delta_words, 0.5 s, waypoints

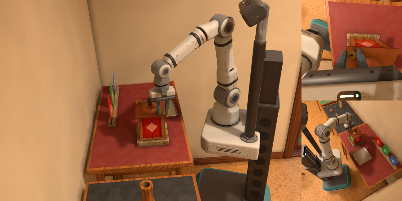R 5 812 1265, 0 100 0, -98 0 -18, 26. Base. Camera 997, -3 51 86, 100 6 0

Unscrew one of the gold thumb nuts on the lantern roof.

R right 1 up 1 ccw 37 close 6 B500500500
